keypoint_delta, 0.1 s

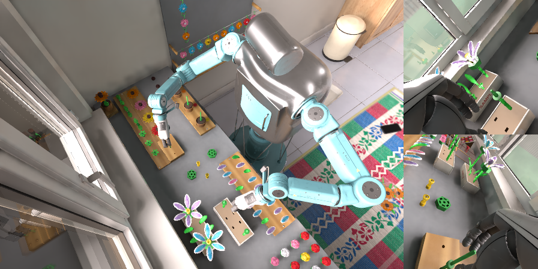R -211 1133 570, 1 100 0, 7 0 -100, 28, tips 15 25 124, 24 68 125, 6 69 125. L 130 1045 224, 0 100 0, 94 0 35, 28, tips 15 -25 124, 24 -68 126, 6 -68 125. Base. Camera 1248, -3 88 47, 100 3 0

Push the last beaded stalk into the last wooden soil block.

R500530500500500504500500495t500500500i500500500m500500500 L500500500495500499503500502t500501500i500500500m500500500
